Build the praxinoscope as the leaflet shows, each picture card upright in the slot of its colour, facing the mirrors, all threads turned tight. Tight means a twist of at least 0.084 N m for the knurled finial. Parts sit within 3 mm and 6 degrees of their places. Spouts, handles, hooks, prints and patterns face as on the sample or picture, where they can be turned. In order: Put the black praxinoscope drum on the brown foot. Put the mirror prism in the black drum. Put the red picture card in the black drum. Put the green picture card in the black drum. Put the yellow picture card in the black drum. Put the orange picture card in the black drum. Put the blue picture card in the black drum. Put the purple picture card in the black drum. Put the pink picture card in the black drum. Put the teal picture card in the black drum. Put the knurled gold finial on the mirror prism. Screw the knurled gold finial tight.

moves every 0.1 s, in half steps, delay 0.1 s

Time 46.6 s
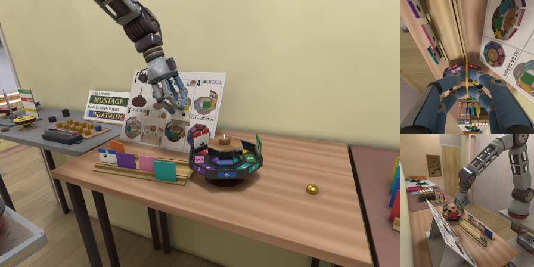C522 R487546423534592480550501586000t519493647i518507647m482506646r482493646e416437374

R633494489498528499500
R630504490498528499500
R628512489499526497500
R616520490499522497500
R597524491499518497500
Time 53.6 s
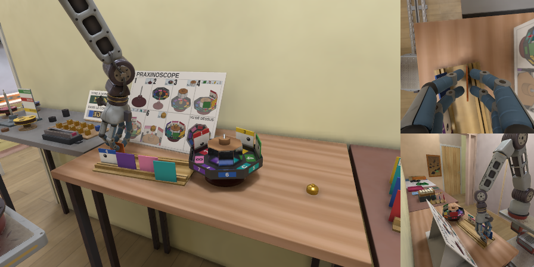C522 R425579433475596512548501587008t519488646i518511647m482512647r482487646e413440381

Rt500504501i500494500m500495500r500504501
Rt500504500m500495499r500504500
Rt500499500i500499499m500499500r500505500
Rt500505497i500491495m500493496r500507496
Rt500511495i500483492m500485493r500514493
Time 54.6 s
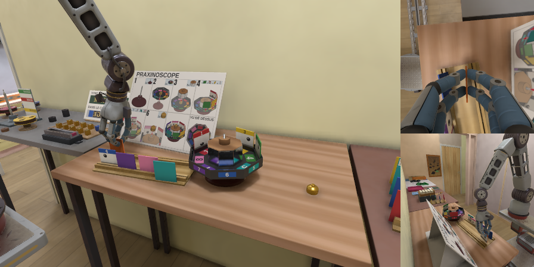C522 R425571433475596513549501587000t519492646i518506647m482506646r482492646e409435374

R523406497494520499500
R548404494488542497500
R574408493483562497500
R594422491483580494500
R603442492482590491500
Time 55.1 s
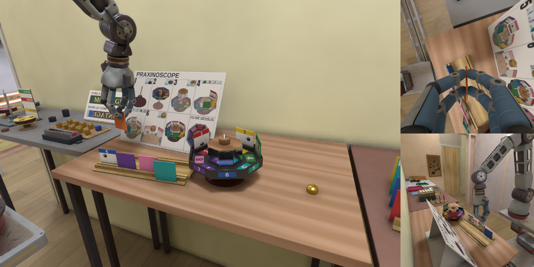C522 R434549432481597511571506571000t519492646i518506647m482506646r482492646e404430364

R606468491482594491500
R606488491486594492500
R606500491490594489500
R606500491492594486500
R606502491497594486500
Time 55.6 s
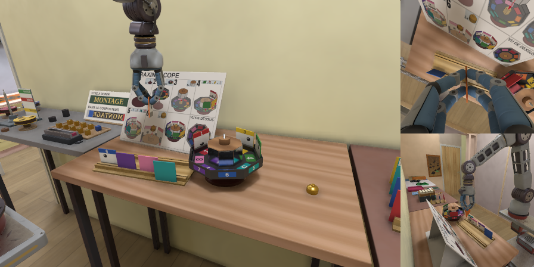C522 R465541430498600507599503487000t519492646i518506647m482506646r482492646e412432365

R605500488499594486500
R605500488502594485500
R606502491505594484500
R606508491509594485500
R603516492510592483500
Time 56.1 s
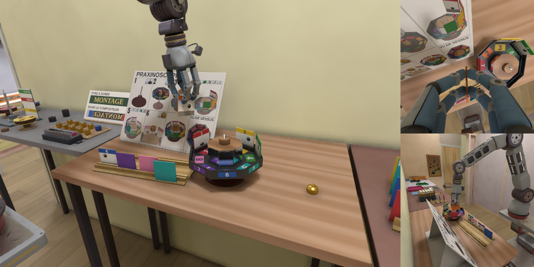C522 R493541427515599502556494417000t519492646i518506647m482506646r482492646e423438369

R593530493512582484500
R578540495512568484500
R551536496509546489500
R527522498506526494500
R510510499
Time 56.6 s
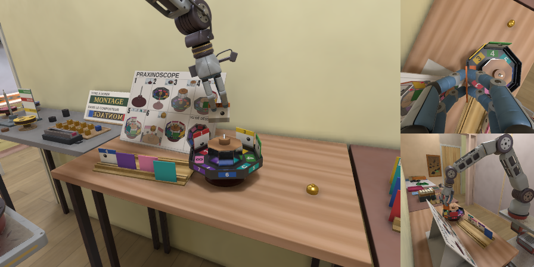C522 R513549426526597498499499400000t519492646i518506647m482506646r482492646e432444373

R503504499501502498500
hold
hold
hold
R498512499
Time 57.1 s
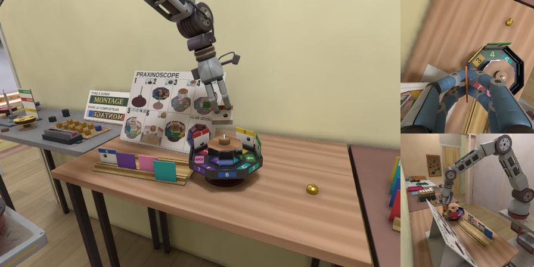C522 R514550425527596499497500400000t519492646i518506647m482506646r482492646e432445373

R498528499499500497500
R499542497
R500546500
R500546500
R500542500
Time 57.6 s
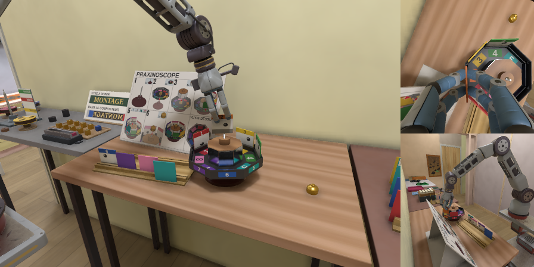C522 R513560425528596498497499400000t519492646i518506647m482506646r482492646e435447376

R500534500498500499500
R499528502497500501500t500511495i500485493m500486494r500514493
R501522503497500501500t500504498i500495498m500495498r500505498
R502516501497500501500t500499500i500501500m500501500r500499500
R500512500
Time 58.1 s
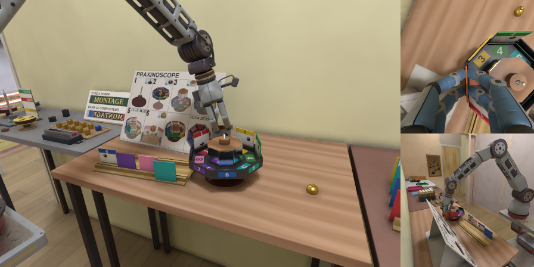C522 R514566425528596497497498400000t519492646i518507647m482506647r482491646e437450378

Rt500499500
R500502500t500499500i500500499m500500499r500499500
Rt500497500i500503500m500503500r500497500
Rt500494500i500508500m500508500r500494500
Rt500495500i500507500m500507500
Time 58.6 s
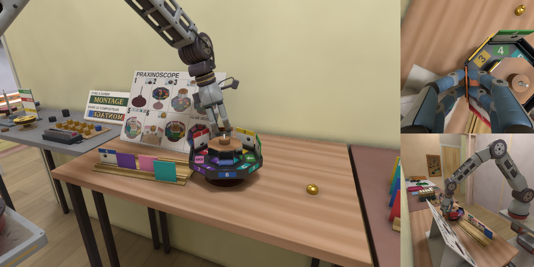C522 R514567425528596496497497400005t519488647i518509647m482509646r482489647e438451379

Rt500498500r500497500
hold
hold
hold
hold
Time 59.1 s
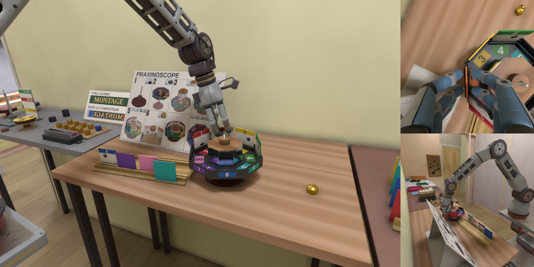C522 R514567425528596496497497400014t519485647i518515647m482515646r482485647e438451379

hold
R500492500
R500478500
R497454501
R496440500499496502500
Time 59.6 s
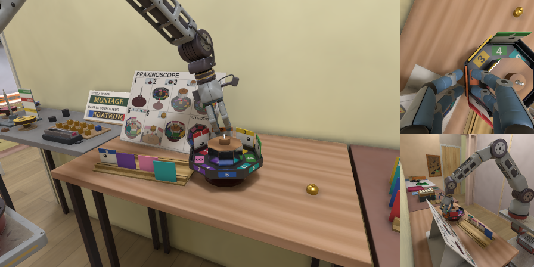C522 R513563425528596496497497400014t519485647i518515647m482515646r482485647e436449377

R480446498495482504500
R462468498492466509500
R435486496489442514500
R415496493488424521500
R402500492489412522500
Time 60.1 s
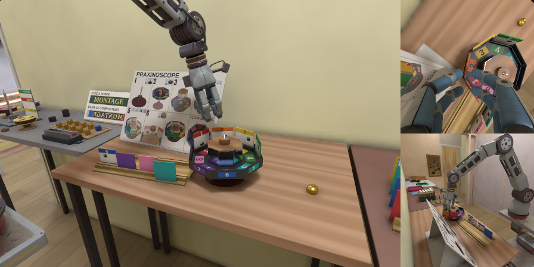C522 R501555424519598498535491407014t519485647i518515647m482515646r482485647e429442373

R399500493491406523500
R399498493495404520500
R398500495499404521500
R397500492502404520500
R397502492505404519500
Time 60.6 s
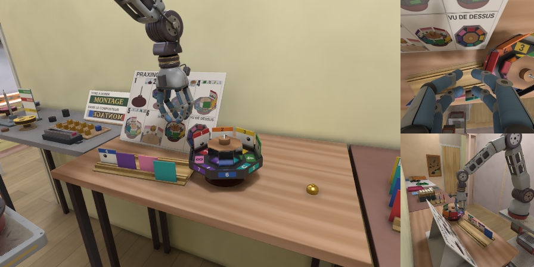C522 R476555423502600503591499458014t519485647i518515647m482515646r482485647e421437368

R396500494510406518500
R398500495513406517500
R399502493516404516500
R399508493520404517500
R399524493524406514500
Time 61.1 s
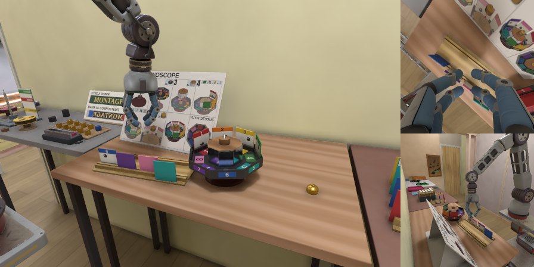C522 R446555421480598508586513549014t519485647i518515647m482515646r482485647e411432363

R401540494528410512500
R410558495528418512500
R422562493526430511500
R449550495519454507500
R473528498512476503500
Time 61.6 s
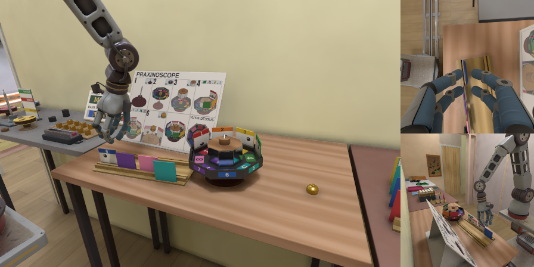C522 R425568419465593512537503593014t519485647i518515647m482515646r482485647e412433368

R490512501504490500500
hold
hold
hold
hold
R500512500
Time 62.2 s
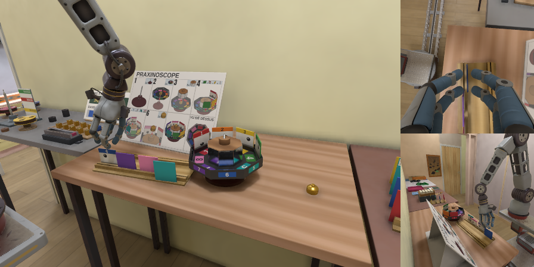C522 R423569419464593512533501594014t519485647i518515647m482515646r482485647e412434369

R500526500499498502500
R500540500
R500542500t500502500i500498500m500499500r500502500
R500534500t500505500i500495500m500496500r500505500
R500520500t500505500i500495500
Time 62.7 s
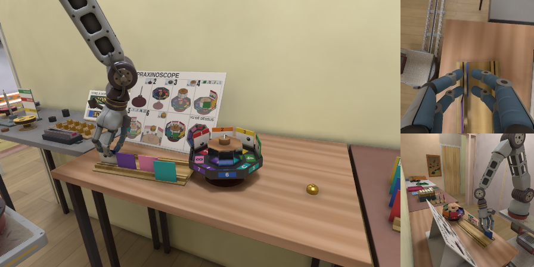C522 R423577419463592511532502595012t519486647i518514647m482515646r482486647e416437374

R500510500t500505500i500495500m500496500r500505500
Rt500505500i500494500m500496500r500505500
Rt500505500i500494500m500496500r500505500
Rt500501500i500499500m500496501r500505500
Rt500500499m500498500r500501499
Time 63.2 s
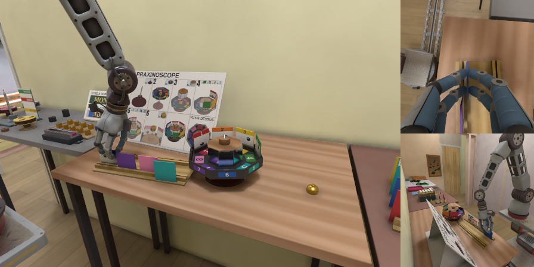C522 R423579419464592511532501595000t519492647i518509648m482509647r482492647e417439376

R500500500t500507497i500490495m500493496r500508496
R500498500t500512494i500482491m500486492r500515492
R500490500t500515493i500478489m500481490r500520490
R500476500m500482491
R500450500
R501426498500502500500
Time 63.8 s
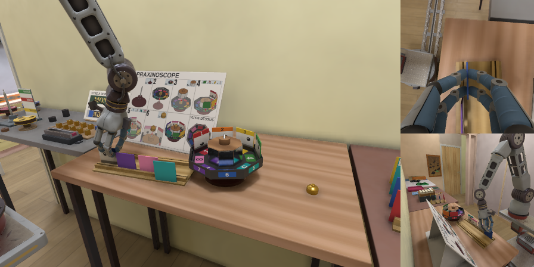C522 R423577419464592511533501595000t519494646i518507647m482508646r482494646e416438374

R508410495498508499500
R519408492494516499500
R538412483487534494500
R559422472479554492500
R578446460474572489500
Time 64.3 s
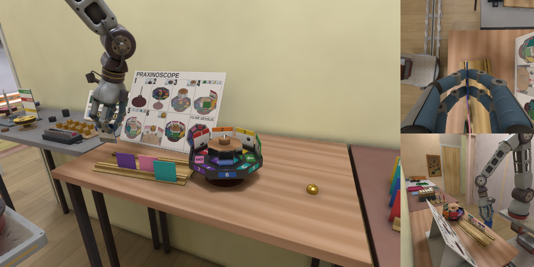C522 R429553417469594511549506587000t519494646i518507647m482508646r482494646e404428356

R589472458473582486500
R592490455476588486500
R594496456480590483500
R594502456483590482500
R591502457487590483500
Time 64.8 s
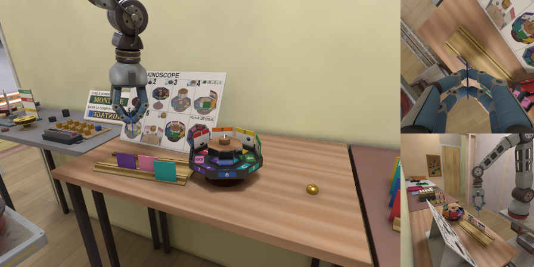C522 R453548405488599508596509528000t519494646i518507647m482508646r482494646e405427351

R592502455492590481500
R592500455495590481500
R594502456498590480500
R594502456502590478500
R591502457506590478500
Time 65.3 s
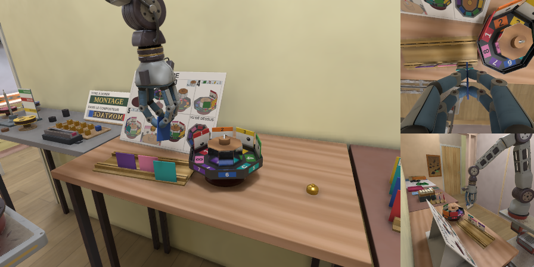C522 R477548394509600503586494450000t519494646i518507647m482508646r482494646e410428350

R591502457510590476500
R594504456514590476500
R591506457517586475500
R581510462518576478500
R567512470519562481500
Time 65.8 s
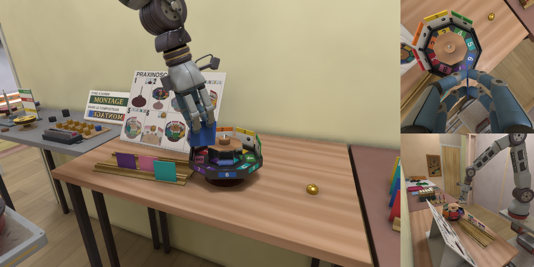C522 R500548383528596500530491405000t519494646i518507647m482508646r482494646e416430349

R545512480513542487500
R523506488507522492500
R509504496502508497500
hold
hold
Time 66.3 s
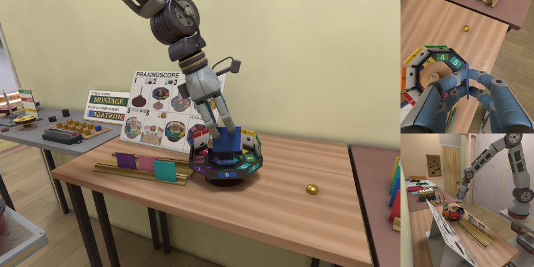C522 R510550378537593498496499400000t519494646i518507647m482508646r482494646e421432350

hold
hold
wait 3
R500512500501500498500
R499526502502502497500
R499540502
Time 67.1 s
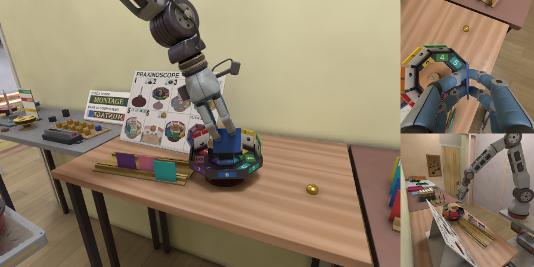C522 R510552379538593498496499400000t519494646i518507647m482508646r482494646e421432350

R499546502
R500548500
R500540500
R501534498503500499500
R499528497t500511495i500484492m500486493r500514493
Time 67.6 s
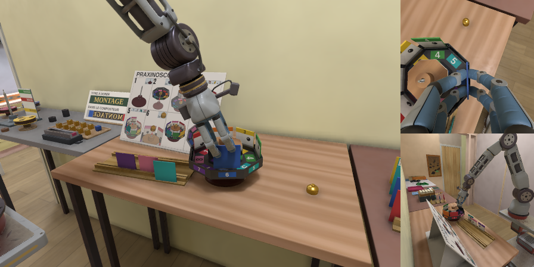C522 R510563379538592499496500400000t519494646i518507647m482508646r482494646e428435353

R499522497503500499500t500504499i500494498m500495498r500505498
R500516500t500499500i500501500m500501500r500499500
R502512501502500501500
hold
R500502500t500499500i500500499m500501500r500499500
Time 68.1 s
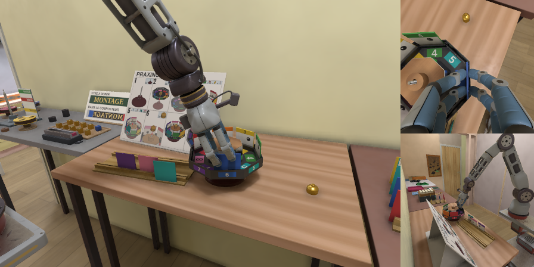C522 R510568379538592500496502400001t519492647i518509647m482510646r482492646e431437354

Rt500497500i500503500m500503500r500497500
Rt500493500i500507500m500507500r500493500
Ri500506500m500506500
Ri500503500m500503500
hold
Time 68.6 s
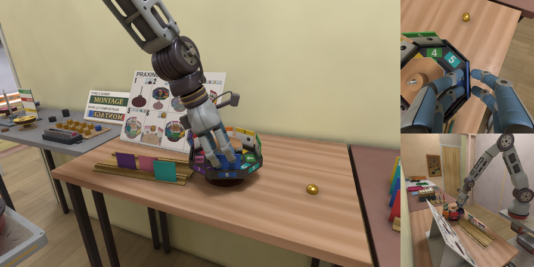C522 R510568379538592500496502400014t519485647i518515647m482515646r482486646e431437354

hold
R500492500
R500482500
R500460500
R497442501500496500500
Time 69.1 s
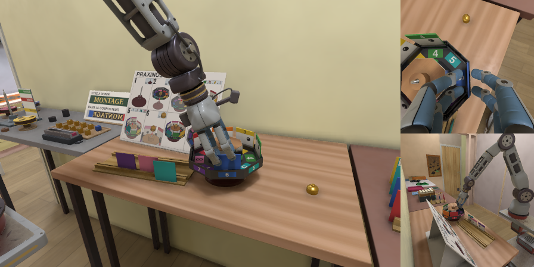C522 R510564379538592500496502400014t519485647i518515647m482516646r482485647e428435353

R485444505494486499500
R471464513486472501500
R451484524476450502500
R432494531468430502500
R419498538461418502500
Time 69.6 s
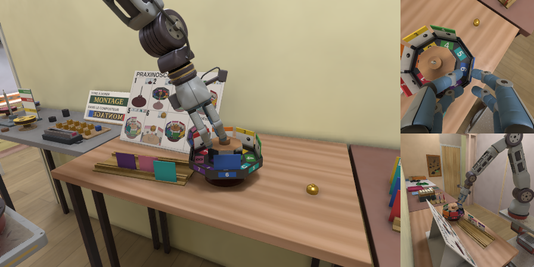C522 R500555383538593499530487405014t519485647i518515647m482516646r482485647e417431351

R415500540460414504500
R415502540459412506500
R415502540461412507500
R414502539461412507500
R414500539461414507500
